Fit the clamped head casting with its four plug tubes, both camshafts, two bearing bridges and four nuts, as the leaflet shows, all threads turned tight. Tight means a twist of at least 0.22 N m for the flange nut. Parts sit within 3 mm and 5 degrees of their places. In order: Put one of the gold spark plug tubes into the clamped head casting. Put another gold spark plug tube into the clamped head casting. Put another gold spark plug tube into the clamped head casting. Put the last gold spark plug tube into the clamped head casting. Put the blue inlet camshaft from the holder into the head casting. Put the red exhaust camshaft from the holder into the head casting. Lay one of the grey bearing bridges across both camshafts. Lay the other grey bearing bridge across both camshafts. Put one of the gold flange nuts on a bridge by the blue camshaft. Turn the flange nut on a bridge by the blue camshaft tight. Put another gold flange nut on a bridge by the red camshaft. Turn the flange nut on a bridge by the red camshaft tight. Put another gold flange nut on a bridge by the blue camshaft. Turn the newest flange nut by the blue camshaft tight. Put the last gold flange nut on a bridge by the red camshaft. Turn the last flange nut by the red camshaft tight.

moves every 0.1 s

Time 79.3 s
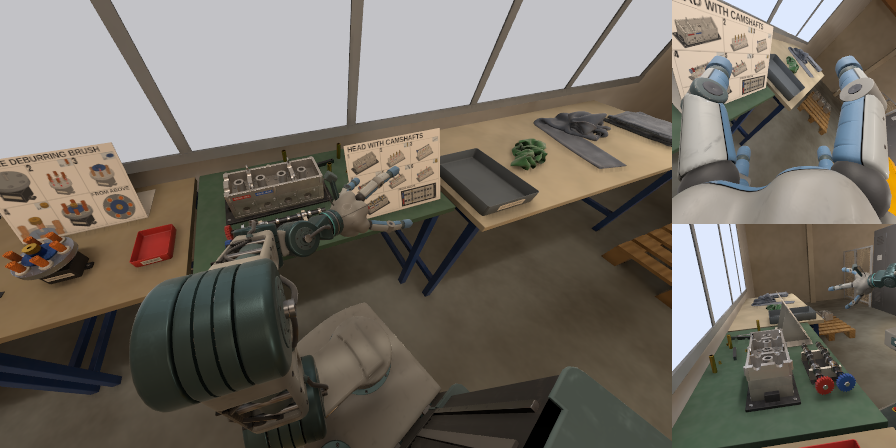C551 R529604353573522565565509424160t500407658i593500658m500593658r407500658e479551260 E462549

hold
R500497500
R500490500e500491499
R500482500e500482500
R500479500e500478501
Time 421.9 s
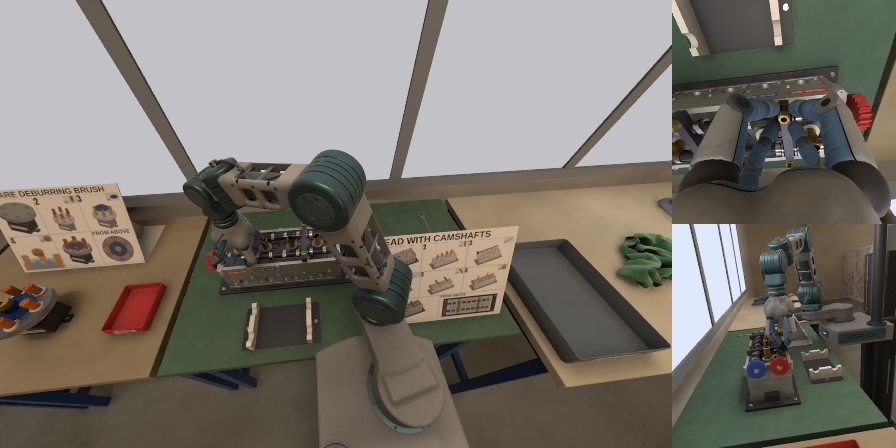C550 R434643337500600500429500571024t500479658i522500657m500521657r478500657e498558311 E494549

R500500500500444500500
R501500500500445500500
R500500500500445500500
R500500500500444500500
R500500500500444500500
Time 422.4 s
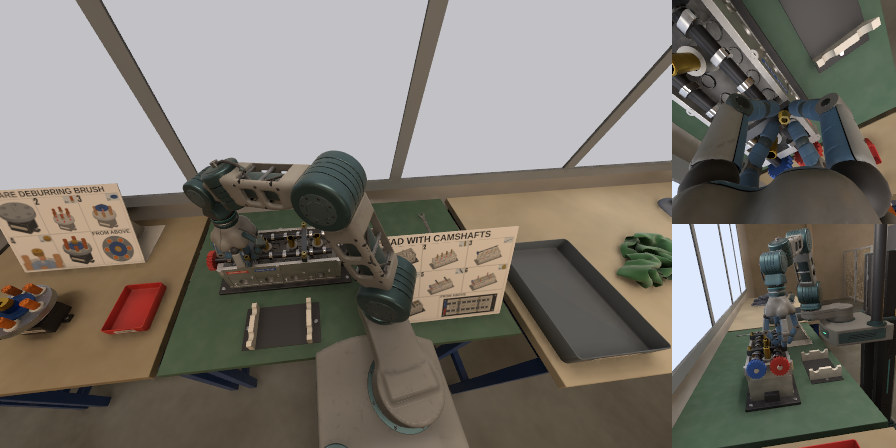C550 R434643337500600500407500464024t500479658i522500657m500521657r478500657e499559312 E494549

R500500500500444500500
R500500500500444500500
R500500500500445500500
R500499500500445500500
R500500500500444500500
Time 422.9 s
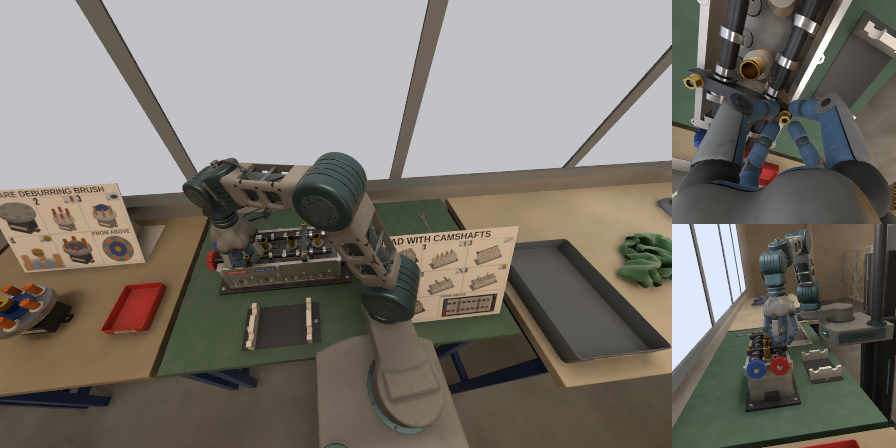C550 R434643337500600500485500401024t500479658i522500657m500521657r478500657e499560312 E494549

R501500500500444500500
R501500500500444501500t500505500i495500500m500495500r504500500
R500500500500444501500
R500500500500448500500t500505500
R500500500500468500500t500505500i495500500m500495500r504500500
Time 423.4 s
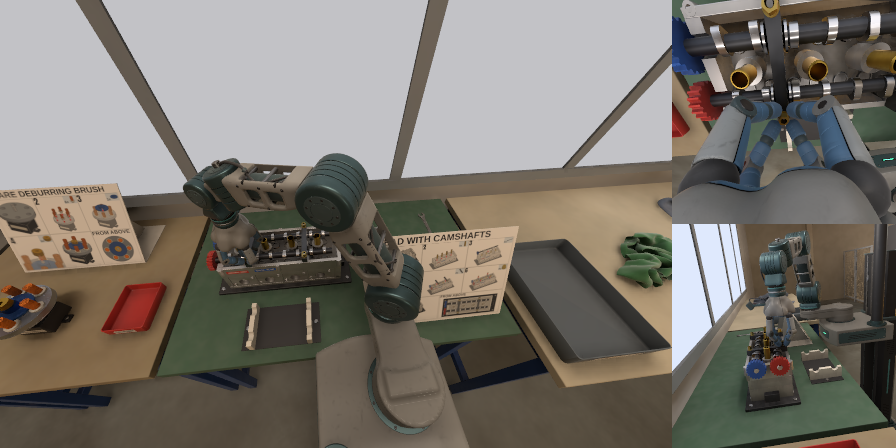C550 R434643337500600500577500437015t500483658i518500657m500517657r482500657e500560313 E494549

R500500500500489500500t500505500i495500500m500495500r504500500
Rt500505500i495500500m500495500r504500500
Rt500501500i497500500m500500499r499500500
R500500500500504500500t500511493i484500491m500484490r516500491
R500500500500524500500t500521486i470500479m500469478r531500479
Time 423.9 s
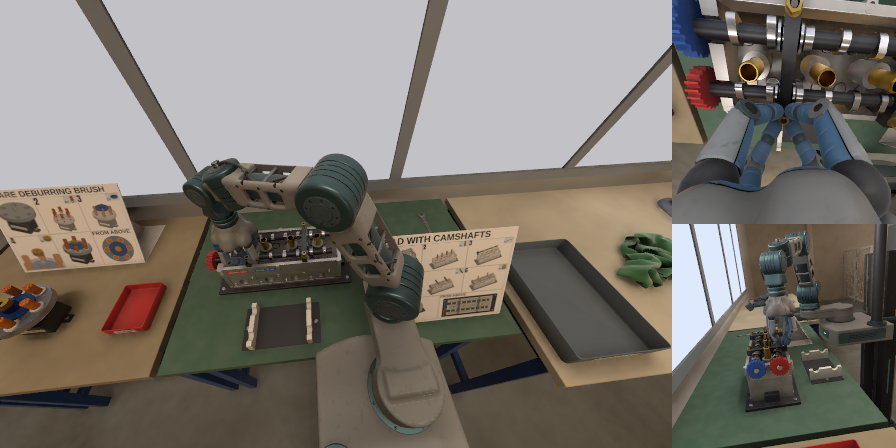C550 R434643337500600500582500443009t500487658i514500658m500515657r484500657e500560313 E494549

R500500500500544500500t500523485i468500476m500467477r533500477e500501501
R500499499500554500500t500521487i470500478m500468478r531500479
R500499499501556500500t500522485i467500475m500465474r533500476
R500499499501556500500t500525483i464500471m500462470r537500472
R500499499500556500500t500526482i462500469m500460468r538500470
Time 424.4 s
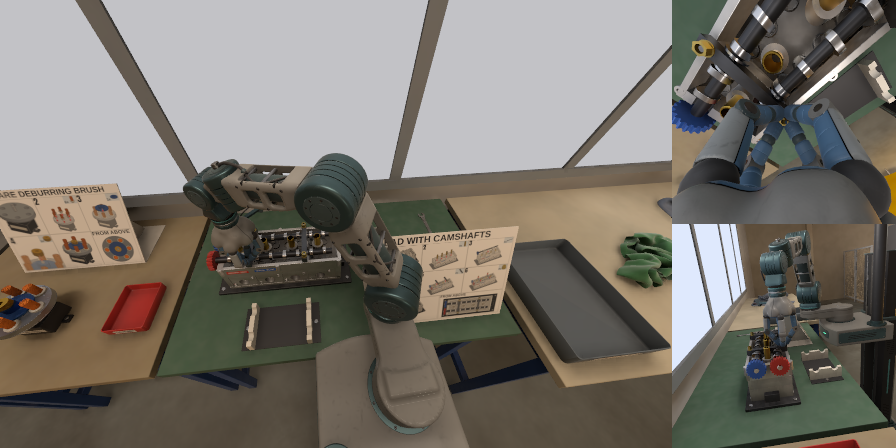C550 R434643337500600500501500400006t500489656i513500657m500514657r486500656e500560313 E494549

R499499500500556500500
R499499500500556500500
R499499500500556500500
R499499500500555500500
R499499501501555500500
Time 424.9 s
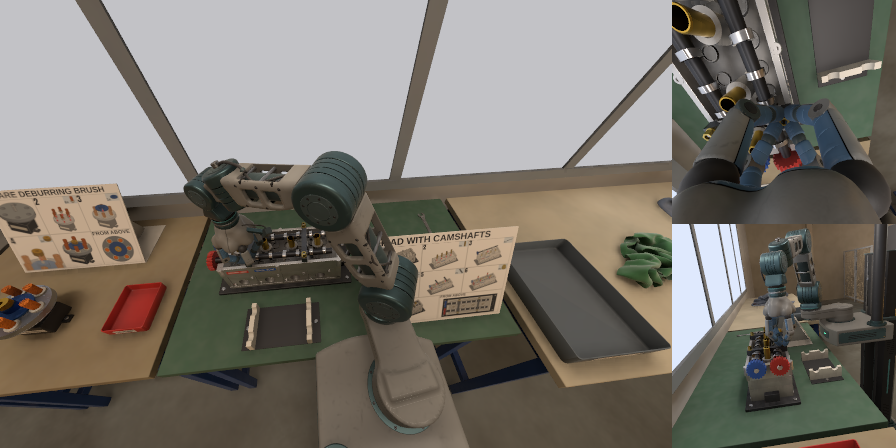C550 R434643336500600500419500441006t500489656i513500657m500514657r486500656e499559312 E494549

R499499501501556500500
R499499501500557500500
R499499501500556500500e500500501
R499499502500556500500
R499499502500556501500
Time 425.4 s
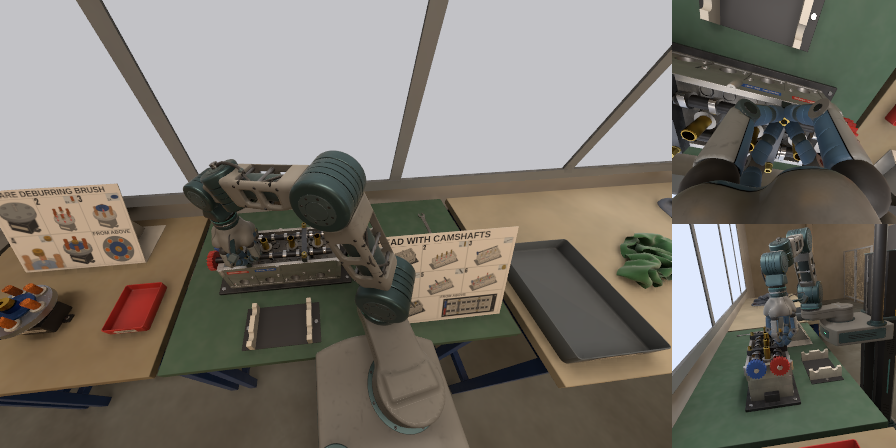C550 R434644336500600500413501550006t500489656i513500657m500514657r486500656e498558311 E494549

R499499502501556500500
R500499502500556500500
R500499502500556500500t500525483i462501468r538501470
R500499502500556500500
R501499502500557500500
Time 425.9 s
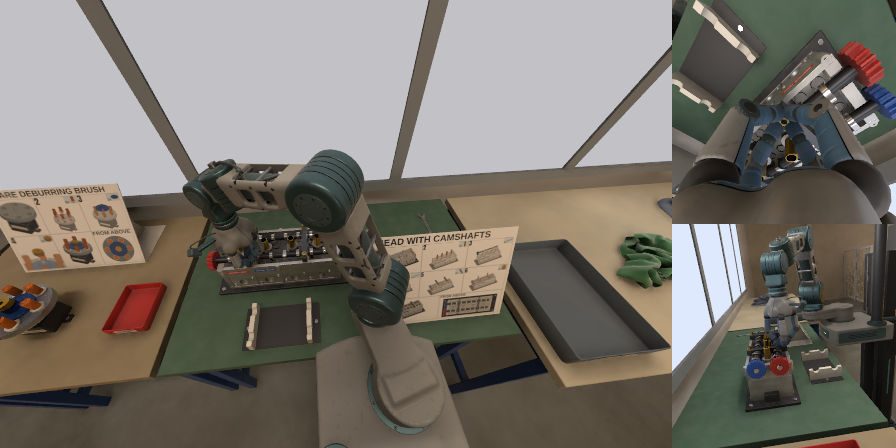C550 R434644336500600500500500600006t500489656i512500657m500514657r486500656e498557310 E494549

R501499502500557500500
R501499502501556500500
R502499501501556500500i462501468r538501470
R502499501500556500500i462501468r538501470
R502499501500556500500t500519488i470501478m500468478r530501479
